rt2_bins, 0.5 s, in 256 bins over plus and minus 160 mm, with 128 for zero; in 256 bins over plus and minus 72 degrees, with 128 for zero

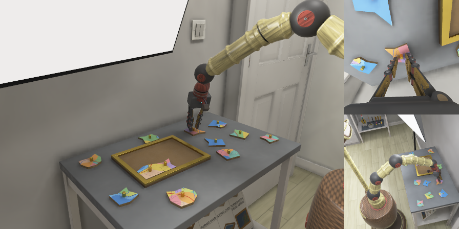R 741 -93 38, 25 -21 -94, 63 78 0, 24. Base. Camera 188 941 529, 51 -78 -35, -84 -55 1

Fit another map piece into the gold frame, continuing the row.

0 127 128 127 128 128 128 241 128 128 128
